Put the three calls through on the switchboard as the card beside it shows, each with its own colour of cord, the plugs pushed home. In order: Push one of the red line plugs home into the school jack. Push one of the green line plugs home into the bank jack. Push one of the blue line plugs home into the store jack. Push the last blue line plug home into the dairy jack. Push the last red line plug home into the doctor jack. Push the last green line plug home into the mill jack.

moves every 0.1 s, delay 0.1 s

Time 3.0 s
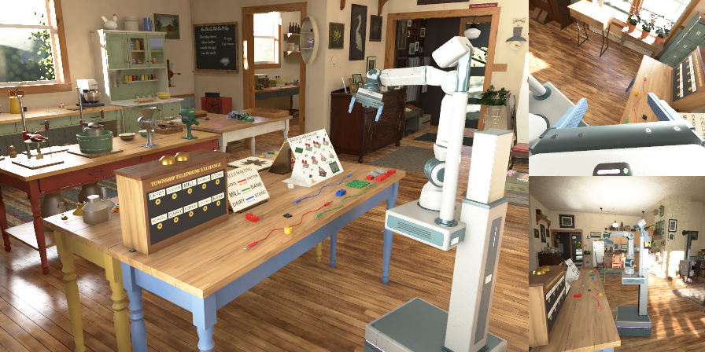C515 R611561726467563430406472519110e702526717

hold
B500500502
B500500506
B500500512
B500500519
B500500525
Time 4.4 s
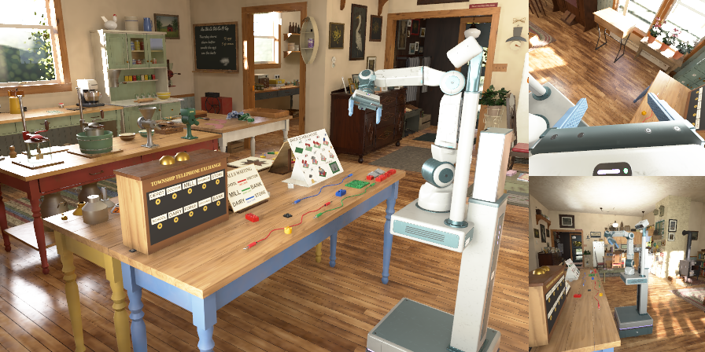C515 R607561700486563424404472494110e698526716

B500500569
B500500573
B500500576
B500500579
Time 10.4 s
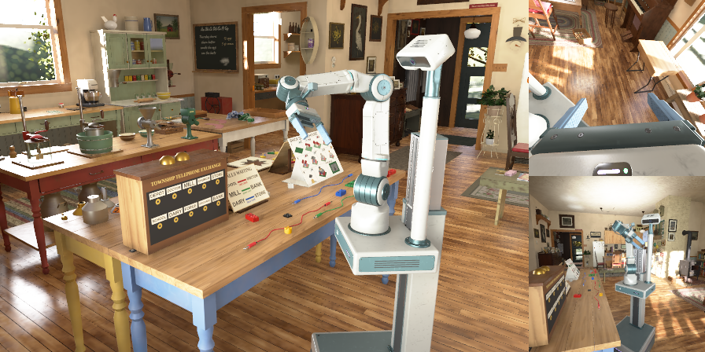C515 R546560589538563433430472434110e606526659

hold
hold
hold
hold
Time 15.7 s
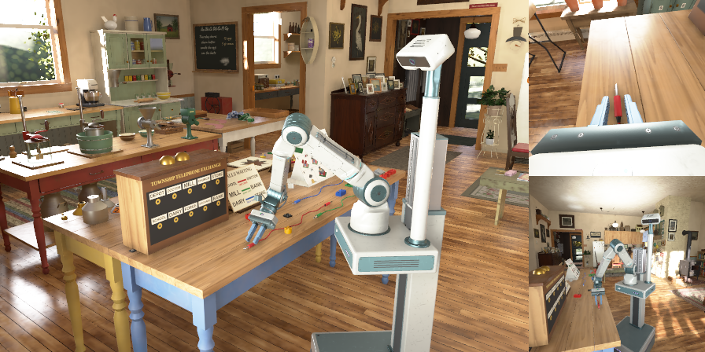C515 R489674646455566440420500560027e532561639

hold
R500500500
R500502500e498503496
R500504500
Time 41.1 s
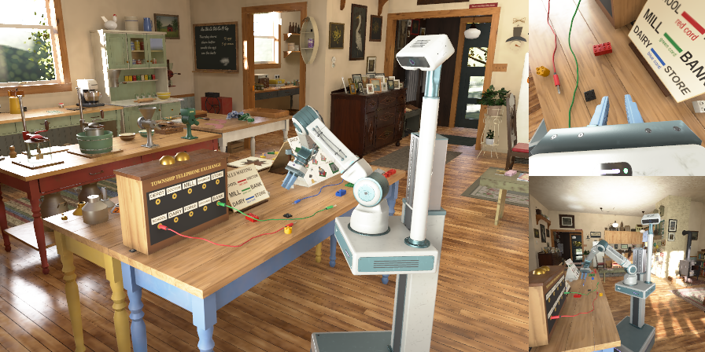C515 R528653757448579466446500584028e549566704

R524511533495483506500
R522514532494483506500
R521517532494483507500e535542549
R518522527494486506500e540539544
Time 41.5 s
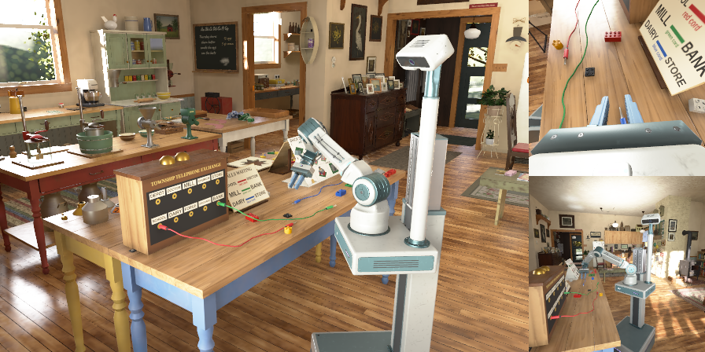C515 R539658771453571447426501567028e559583725

R512527521496490504500e531538532
R505527511498495502500
R500521503
R499511499
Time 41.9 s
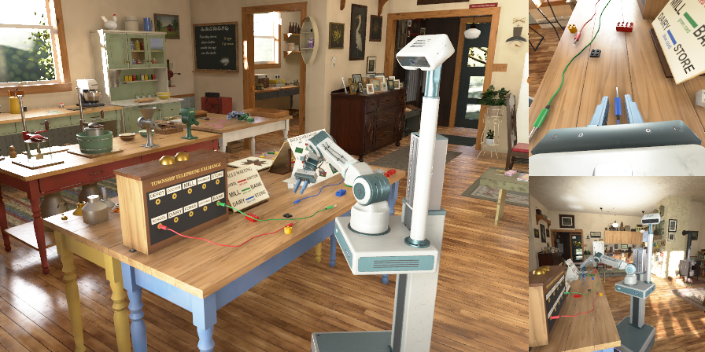C515 R543669779457565438418500557028e567596735

R499504499501500500500
hold
hold
hold
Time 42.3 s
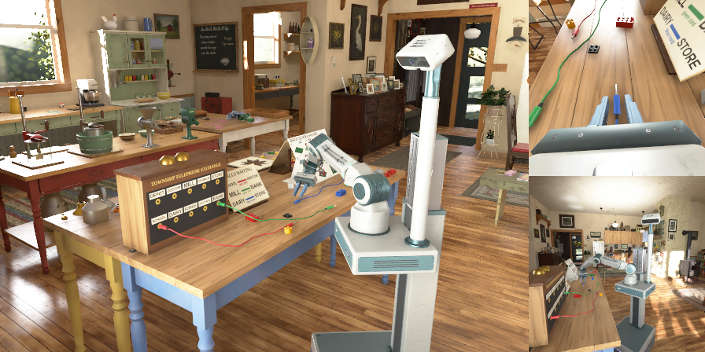C515 R542671779457566438418500557028e567596735

hold
R500501499500501500500
R500502498
R499504498500502499500
R498506498
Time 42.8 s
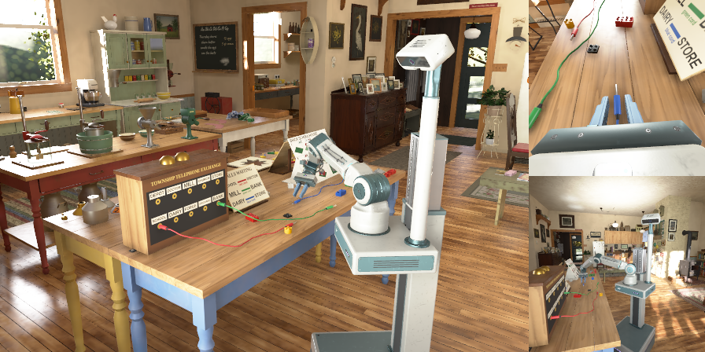C515 R542671778456566439418500558028e567596734

R499509497500501500500
R499511497500501500500
R499511499
R499510499
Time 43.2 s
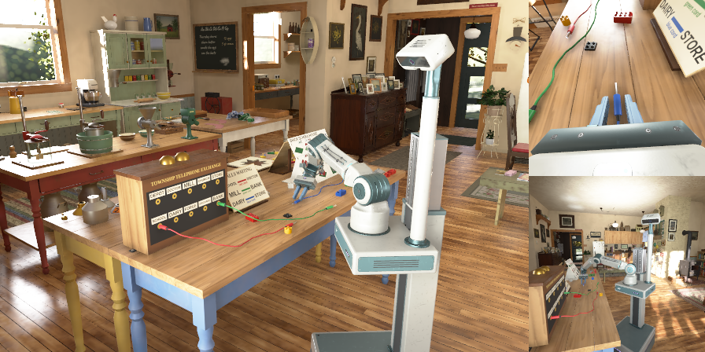C515 R542676777455566439420500560028e566597734

R500507500
R500504500
R500502500
hold
R500502500500500500472
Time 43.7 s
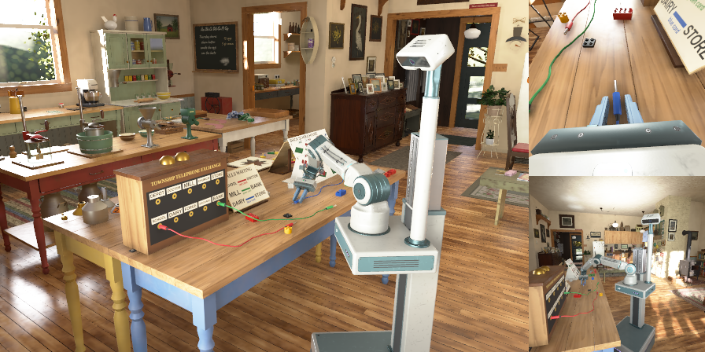C515 R542678777455566439420500560028e566599735

hold
hold
hold
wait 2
R501497499
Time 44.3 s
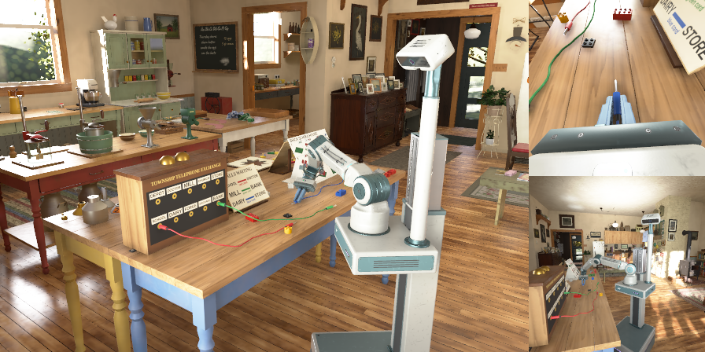C515 R542678777455566439420500560012e566599735

R501490499
R500477497
R501467495501500499500
R501458490503500498500
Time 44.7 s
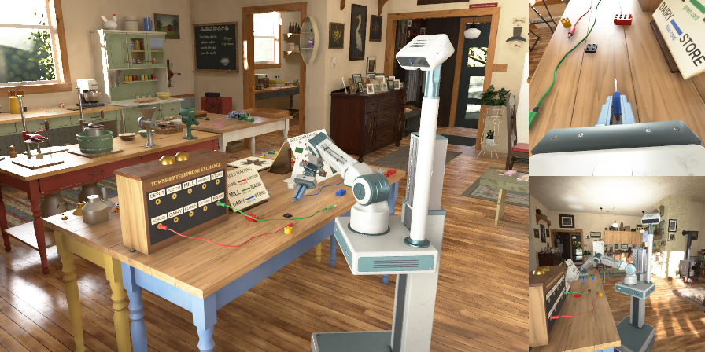C515 R542672776455566440420500560012e566595734

R501452483504500497500
R500452475505500496500e487450466
R498455468504499496500e486452462
R494460462503499497500
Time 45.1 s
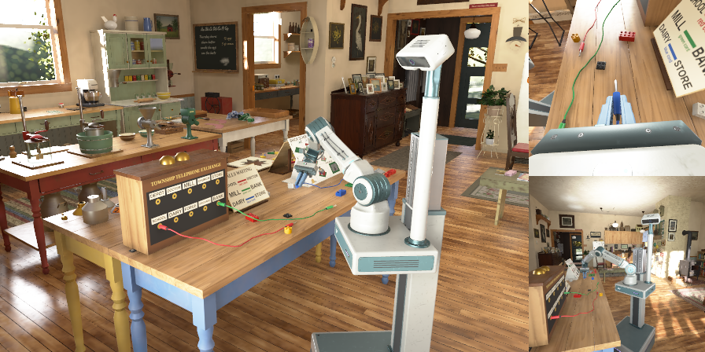C515 R542650766459572445420500560012e561571719

R492464459503500498500
R489470455502500498500
R485474453502500498500
R482479452
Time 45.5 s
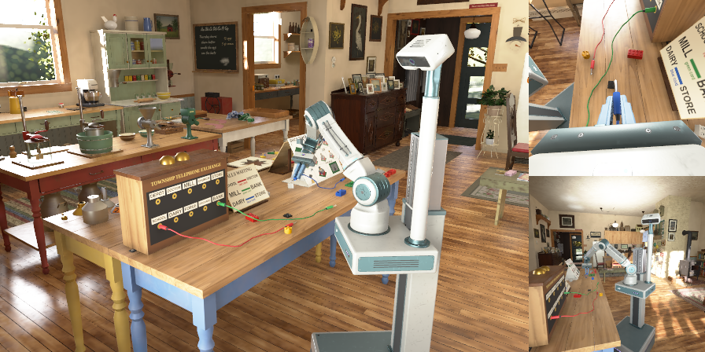C515 R537637748461576448420500560012e559553700

R479482452500502499500
R478486455500509500500
R477488460500515500500e512474457
R478491466499518500500
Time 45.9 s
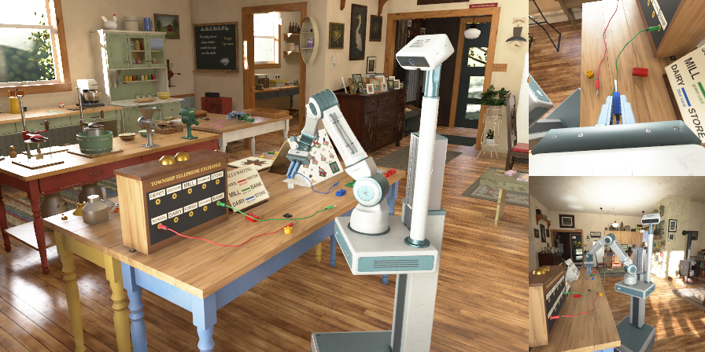C515 R530631731457576452425500567012e562543686

R479494472499518500500
R480496476500519501500
R480496477500519501500
R479496477500519501500
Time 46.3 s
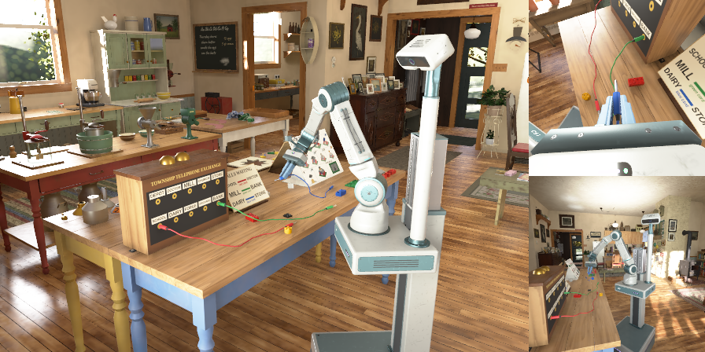C515 R521629719445576465446500584012e569535671

R478497478500519501500
R477498479500519502500
R476498479500519502500
R476499480500519501500
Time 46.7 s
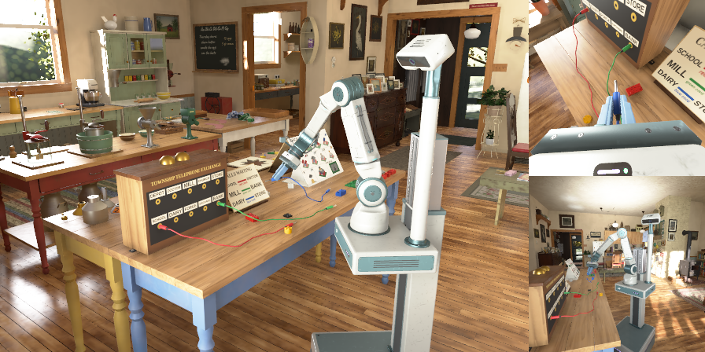C515 R511628709436574481471500596012e580529662

R476499481500519501500
R475500483500519502500
R474500484500519502500
R473500486500519502500
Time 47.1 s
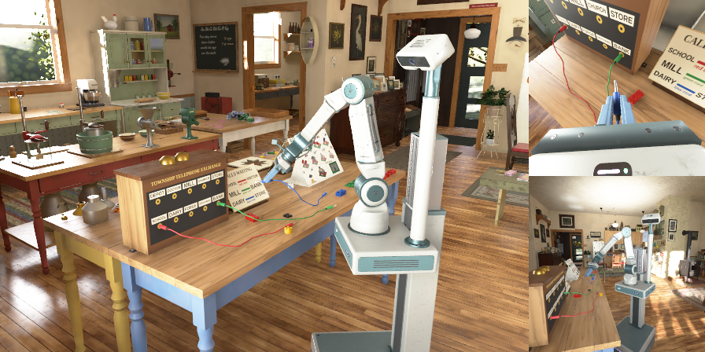C515 R499628701431573502503500600012e589527656

R472500487501519502500
R472501489501519502500
R473502491501518502500
R472503493501518502500
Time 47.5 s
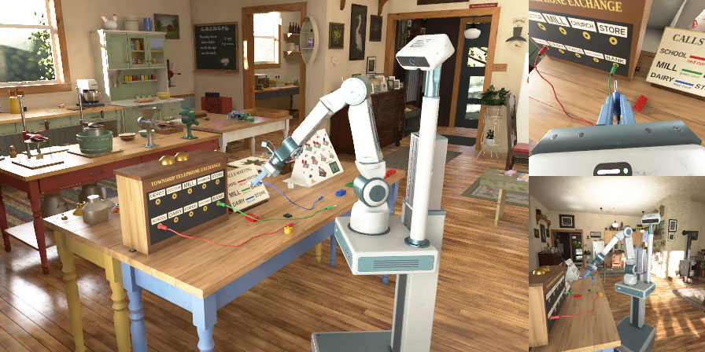C515 R489628696432571519526500596012e587527653

R470502495501519502500
R466500497501519503500
R462499501502519504500
R462500505502514503500
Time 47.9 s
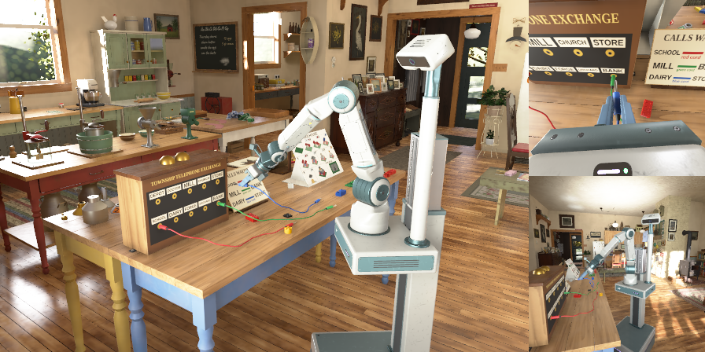C515 R474629694438568540554500584012e568534634

R464501508502509503500
R474501510
R484500508
R493499505
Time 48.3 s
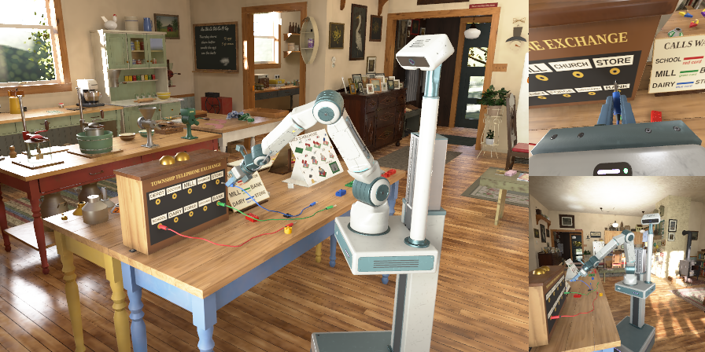C515 R462630697440566546560500580012e558540632

R498499503500500500500
R500500500
hold
hold
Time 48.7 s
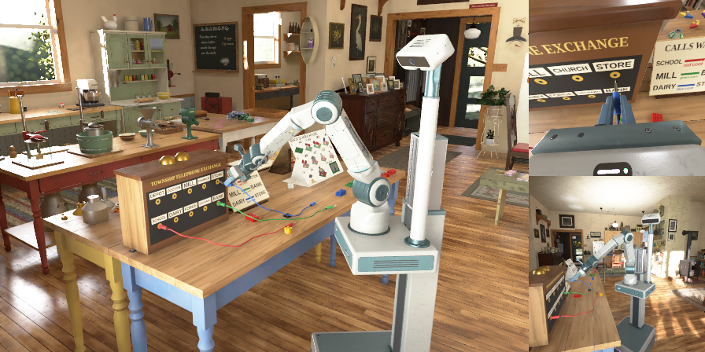C515 R462629698440566546560500580012e558540632

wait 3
R498500501
R496500503
R494500506
R492500507
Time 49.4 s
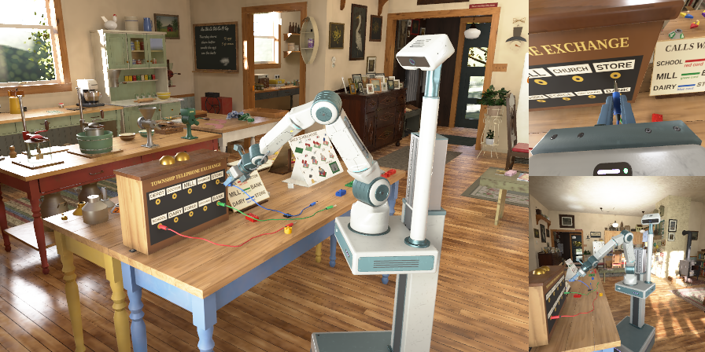C515 R461629698440566546560500580012e556540634

R491500507
R490500508
R490500508
R490500508
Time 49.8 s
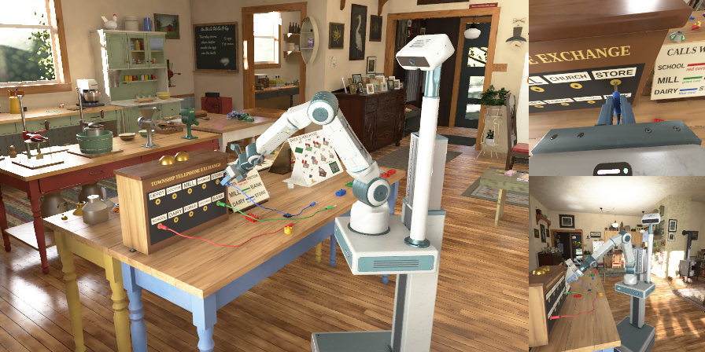C515 R457629701440566546561500580012e554541636

R490499509
R489500510e494503511
R489500511e494503511
R487500512e492504508
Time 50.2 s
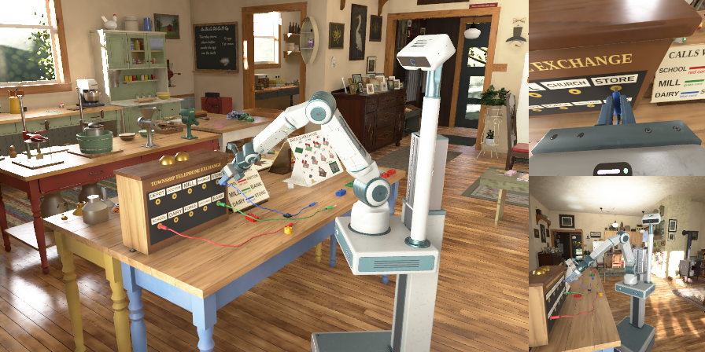C515 R455630703441567545560499580012e553542642

R488500512e492504505
R491500510501501502500e493505503
R492500509e494505501
Re494505498
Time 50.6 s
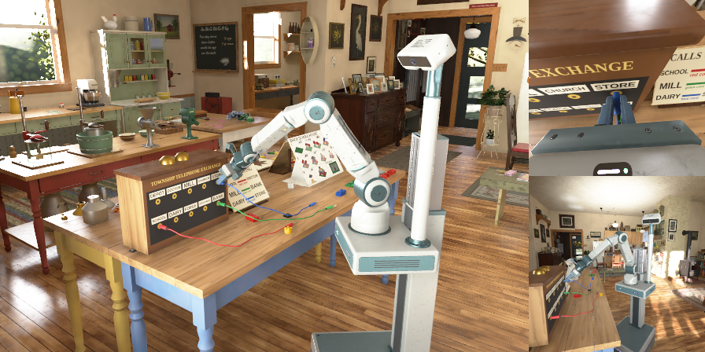C515 R453630704441567545560500580012e552542645

hold
hold
R495500506
R498500504
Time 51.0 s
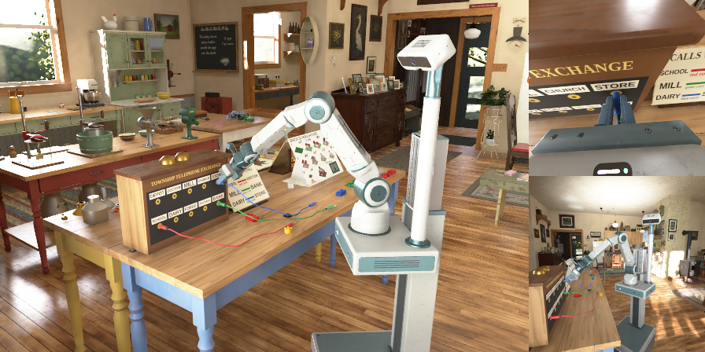C515 R453630704441567545561500580012e552542645

R500500501
R502500500
R502500499
hold
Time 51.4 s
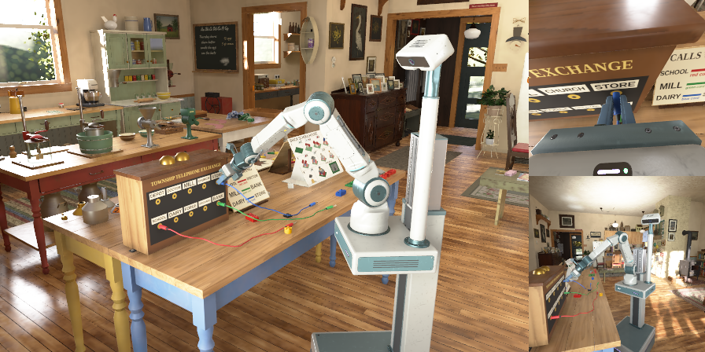C515 R453630704440566545561500580012e552542642

hold
R501499500500500500500 B500500500
hold
hold
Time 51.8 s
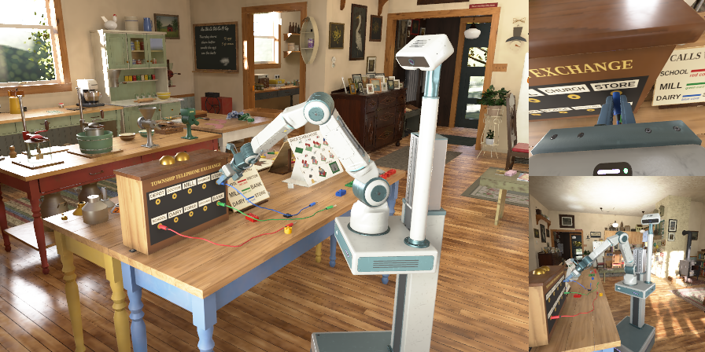C515 R453630704440566546560500580012e552542642

hold
R500500500500500500500
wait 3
R500500500500500500516
hold
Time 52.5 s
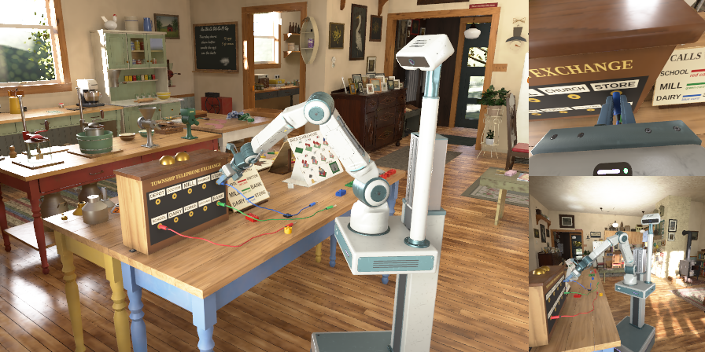C515 R453630704440566545560500580028e552542642

hold
R503497498
R507494496
R515489494500501500500
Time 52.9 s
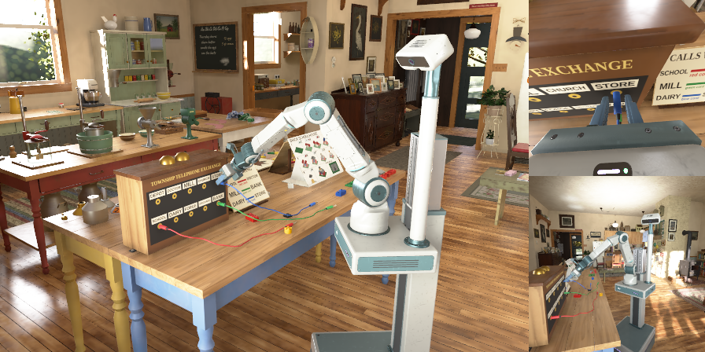C515 R454628704440566545560500580028e554541642

R524484493
R535483496499505499500
R546487503498510497500
R550493509496514495500
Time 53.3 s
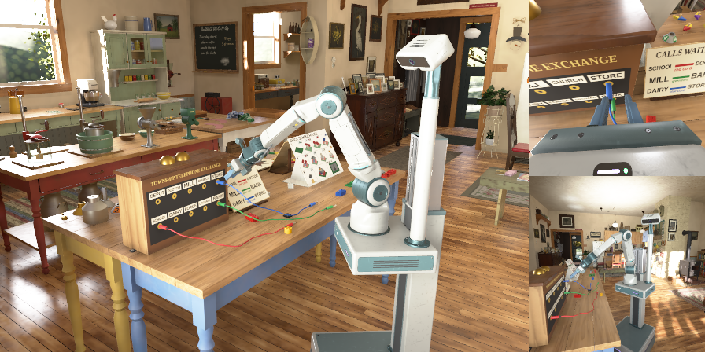C515 R468622702444567549566500575028e566534640

R550497514495517495500
R549501519495519495500
R547504520495519496500
R546506523495519497500
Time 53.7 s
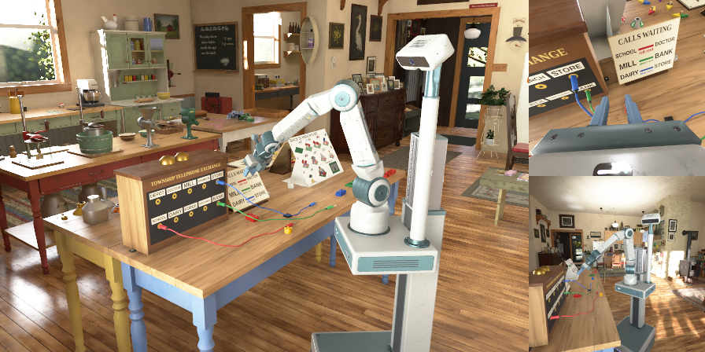C515 R488622710462574555583500556028e576530644

R546507525496519497500e509497505
R545509526496519497500e504499503
R544512526497519498500
R543513527498519499500
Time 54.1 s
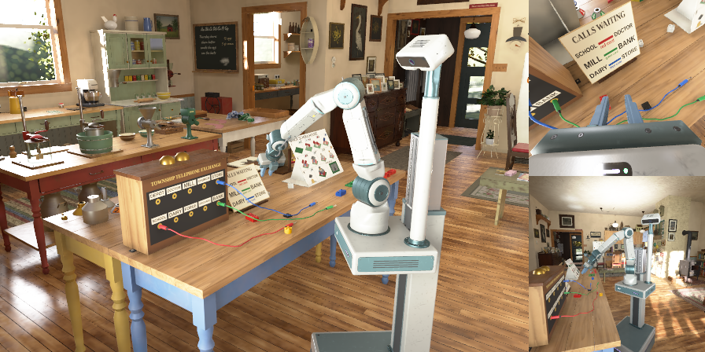C515 R507626721480578559595500532028e579529646

R543515528499519500500
R541517528500519500500
R540519529501520499500
R538520529503520499500
